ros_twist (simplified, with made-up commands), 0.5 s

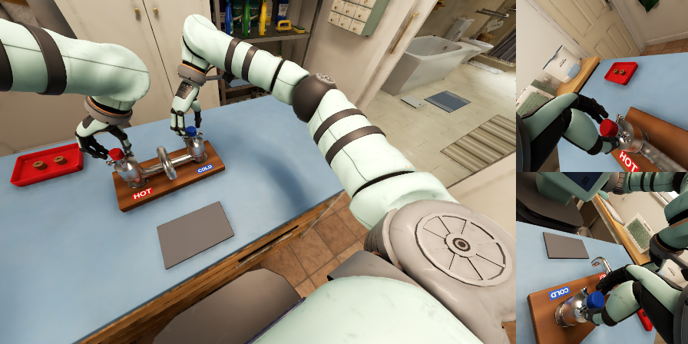R 557 -93 146, 0 0 -100, -49 87 0, 34, tips 12 16 105, 20 63 106, 6 63 105. L 547 88 146, 0 0 -100, -27 -96 0, 34, tips 13 -16 104, 20 -62 105, 5 -63 105. Base. Camera 150 -42 465, 49 -36 -79, -49 -87 8

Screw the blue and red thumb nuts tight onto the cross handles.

right_twist: {linear: {x: -0.001, y: 0.001, z: 0.000}, angular: {x: 0.01, y: 0.00, z: 0.01}}
right_gripper: {position: 0.022}
right_thumb: {thumb_x: 0.000, thumb_y: 0.014, thumb_z: 0.000}
right_index: {index_x: 0.000, index_y: -0.012, index_z: 0.000}
right_middle: {middle_x: 0.000, middle_y: -0.010, middle_z: 0.000}
left_twist: {linear: {x: 0.000, y: 0.000, z: 0.000}, angular: {x: 0.00, y: 0.00, z: 0.01}}
left_gripper: {position: 0.024}
left_thumb: {thumb_x: 0.000, thumb_y: -0.010, thumb_z: 0.000}
left_index: {index_x: 0.000, index_y: 0.008, index_z: 0.000}
left_middle: {middle_x: 0.000, middle_y: 0.010, middle_z: 0.000}
cmd_vel: {linear: {x: 0.000, y: 0.000}, angular: {z: 0.000}}
